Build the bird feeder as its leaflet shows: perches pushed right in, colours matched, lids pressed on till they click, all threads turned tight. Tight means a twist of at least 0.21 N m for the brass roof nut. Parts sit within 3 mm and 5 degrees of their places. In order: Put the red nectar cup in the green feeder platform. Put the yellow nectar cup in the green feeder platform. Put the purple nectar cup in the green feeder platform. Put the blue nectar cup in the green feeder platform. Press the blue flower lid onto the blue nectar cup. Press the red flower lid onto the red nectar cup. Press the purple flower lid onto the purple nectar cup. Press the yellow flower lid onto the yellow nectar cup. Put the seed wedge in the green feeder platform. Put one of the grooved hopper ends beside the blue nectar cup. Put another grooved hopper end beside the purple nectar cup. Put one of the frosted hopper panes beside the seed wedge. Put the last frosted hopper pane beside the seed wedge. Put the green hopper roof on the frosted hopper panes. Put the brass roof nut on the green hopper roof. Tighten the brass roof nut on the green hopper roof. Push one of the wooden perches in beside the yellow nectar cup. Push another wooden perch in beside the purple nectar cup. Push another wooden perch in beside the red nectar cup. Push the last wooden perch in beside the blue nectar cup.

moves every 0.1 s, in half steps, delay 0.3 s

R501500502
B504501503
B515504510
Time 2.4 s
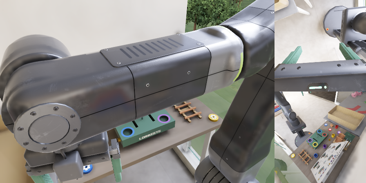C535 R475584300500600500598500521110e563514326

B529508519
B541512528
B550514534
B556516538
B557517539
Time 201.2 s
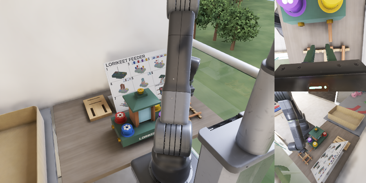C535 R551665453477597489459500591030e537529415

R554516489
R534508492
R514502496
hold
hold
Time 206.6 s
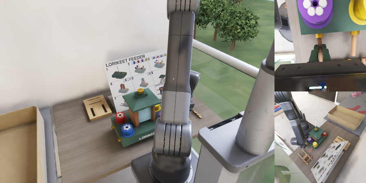C535 R544674436478597490458500591011e537530416

hold
R497498497500500500513
hold
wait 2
R499500498
hold
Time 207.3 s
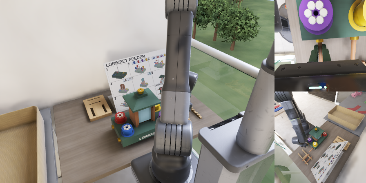C535 R542674435478597490457499590011e535529416

hold
hold
R500482500
R502466504500500500506
R514452527
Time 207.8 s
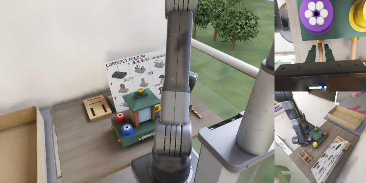C535 R542674435478597490457500590024e535529416

R530452554500502500500
R541470574
R547494582500502500500
R548514586
R548522586500502500500
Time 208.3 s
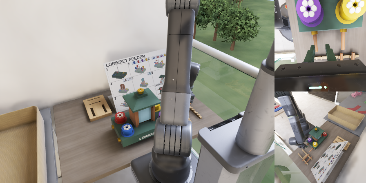C535 R547664443477597490458499591030e535526410

R544524581
R539522570500502500500
R528514549
R517508530502502499500
R507502512
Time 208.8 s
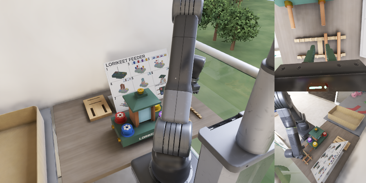C535 R559669466477597490459500591030e543536423

hold
hold
R498506496
R498516496
R498530496
R498542496
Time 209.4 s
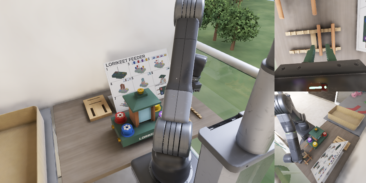C535 R563670472477597490460500592030e545540429

R498542496
R499534498
R499518498
hold
R499498498
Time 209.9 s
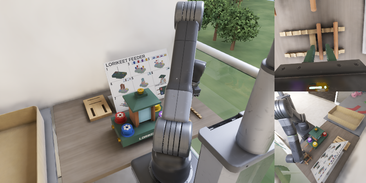C535 R562678471477597490460500592030e547545434

R499498498500500500470
hold
hold
hold
hold
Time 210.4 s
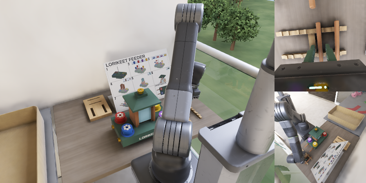C535 R562682471477597490460500592030e547547435

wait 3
R492466501500506500500
R479434507500514500500
R453420516502530499500
R429424527500544500500
R416426532500552500500
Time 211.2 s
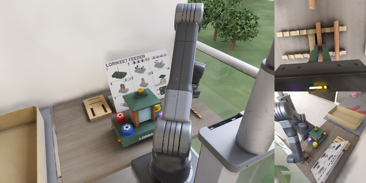C535 R562679472477597490462500592011e547545434

R416426532500554500500
R418426532500554500500
R418426532501554502500
R418426532501554502500
R418428527501554502500
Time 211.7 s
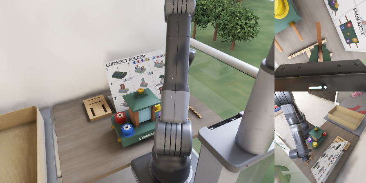C535 R544659479476597500500500600011e534533421

R416438517501554502500
R412450508500554500500
R410462494500554500500
R406472480501554502500
R402484466501554502500
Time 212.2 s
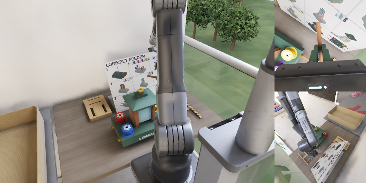C535 R522640487479597513549499587011e523525408

R401494458501554502500
R401498454501556502500
R400498452498556501500
R400500450498554501500
R401502449501554502500
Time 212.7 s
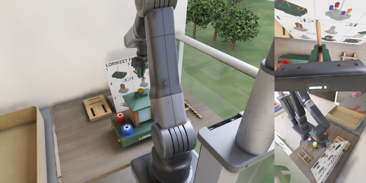C535 R499634482487597521582499557011e513520396

R407504447501554502500
R412508444501554502500
R423516438501556502500
R435526430499556503500
R448538422499554503500
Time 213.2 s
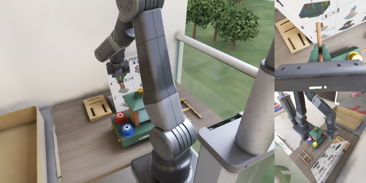C535 R470635468500597525600499505011e502520389

R459548415498554501500
R467554410500554500500
R472558405500554500500
R472558405499556503500
R473558407499556503500
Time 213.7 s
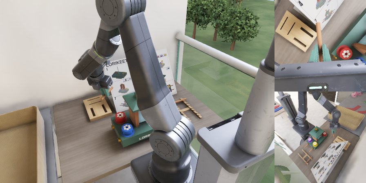C535 R453643448512597523590500456011e490523385

R474554411498552501500
R477548418498546501500
R483536442498534501500
R491522465498520501500
R497510484499510503500
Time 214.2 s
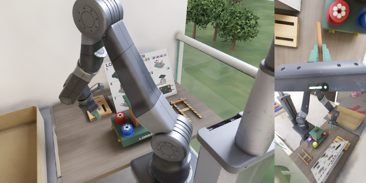C535 R445659424521597515557500418011e475528381

R500502496501504502500
R502498499
hold
hold
hold
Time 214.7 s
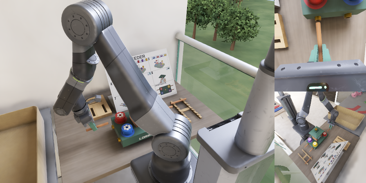C535 R442664415523597510542500409011e470531378

R505498502
hold
hold
hold
R504518500
R504536500
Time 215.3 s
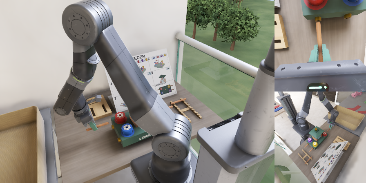C535 R442664415523597511542500409011e470531378

R505542502
R505538502
R509526505
R513512505
R518502505
R518498505
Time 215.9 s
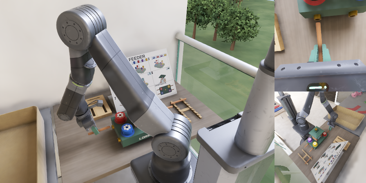C535 R443671415523597510542500409011e464535381

R511498504
hold
hold
R518500507
R538500516
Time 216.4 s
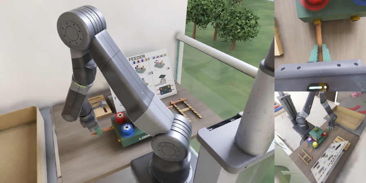C535 R446674417523597510542500409011e464535382

R546498519
R540498517
R532498512
R524498509
hold
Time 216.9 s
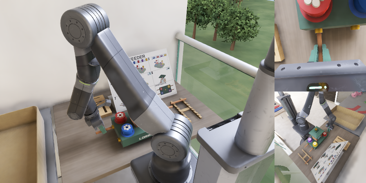C535 R451674419523597510542500409011e467534385

R507500501
hold
hold
R504500500499500498513
hold
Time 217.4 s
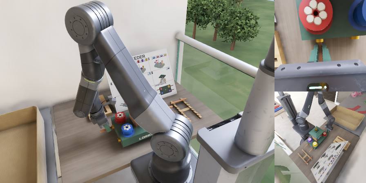C535 R456674421522597511542500409011e469534387

hold
hold
hold
hold
hold
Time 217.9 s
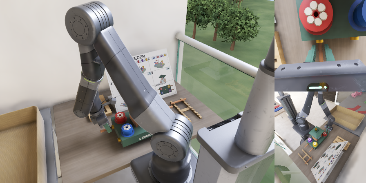C535 R457674422523597510542499409024e469534387

hold
R503482501
R500462504501500502506
R487442525499500503500
R473432549499500503500
R466430563498500505500
R470432566498500505500
